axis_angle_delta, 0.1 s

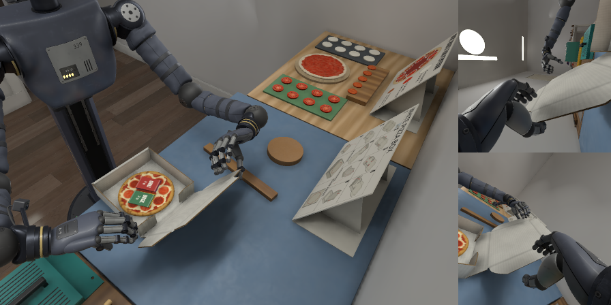R 656 -196 184, 27 51 -82, 28 77 57, 59, tips 15 10 124, 21 84 125, 4 84 125, -13 84 121, -28 87 109. L 696 105 197, 70 -62 -34, 36 73 -58, 56, tips 15 -11 124, 21 -83 125, 4 -82 125, -12 -83 122, -27 -85 109. Base. Camera 1062 -278 821, -48 50 -72, 70 71 3

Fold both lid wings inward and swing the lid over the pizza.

right position: 2.0 0.9 0.5; rotation: 0.00 -0.97 0.25 17.7; gripper: 5.9; thumb: 0.0 0.0 0.0; index: 0.0 0.0 0.0; middle: 0.0 0.0 0.0; ring: 0.0 0.0 0.0; little: 0.0 0.0 0.0
left position: 0.0 0.0 0.0; gripper: 5.6; thumb: 0.0 0.0 0.1; index: 0.0 0.0 -0.1; middle: 0.0 0.0 0.0; little: 0.0 0.1 0.0
base: 0.0 0.0 0.0
